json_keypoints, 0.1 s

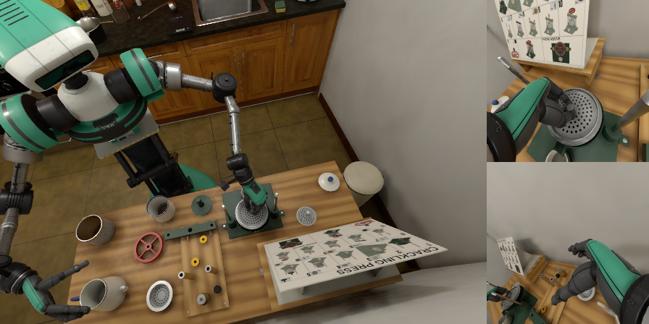R 589 -217 1104, 16 89 -43, 98 -18 1, 96, tips 15 -12 123, 21 106 124, 4 106 125, -13 107 122, -28 104 102. L 599 314 907, 14 -31 -94, -90 -43 0, 3, tips 16 -33 124, 17 -58 126, 6 -45 63, -10 -43 56, -22 -42 51. Base. Camera 850 209 1762, -47 19 -86, 51 86 -9
{"right": {"points": [569.8, -324.0, 1154.9, 532.3, -207.0, 1103.2, 646.4, -227.6, 1104.0], "thumb": [15.0, -12.1, 123.1], "index": [21.1, 105.7, 124.2], "middle": [4.0, 106.3, 125.3], "ring": [-12.5, 106.7, 121.6], "little": [-28.1, 104.4, 102.2]}, "left": {"points": [582.1, 351.1, 1020.0, 588.8, 309.0, 907.2, 609.7, 319.0, 907.2], "thumb": [16.3, -33.0, 124.3], "index": [16.6, -57.5, 126.0], "middle": [6.4, -44.6, 62.6], "ring": [-9.8, -43.1, 56.1], "little": [-21.8, -41.5, 50.6]}, "base": [0.0, 0.0, 0.000]}

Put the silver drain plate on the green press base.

{"right": {"points": [569.5, -324.3, 1154.9, 531.9, -207.3, 1103.3, 646.1, -227.8, 1104.1]}, "left": {"points": [581.4, 350.3, 1017.8, 590.5, 309.8, 904.7, 608.6, 318.4, 904.9], "thumb": [19.8, -55.3, 116.1], "index": [20.0, -34.3, 115.7], "middle": [6.3, -44.3, 63.4], "ring": [-10.0, -42.9, 56.0], "little": [-21.4, -41.6, 50.5]}, "base": [0.0, -0.2, 0.000]}
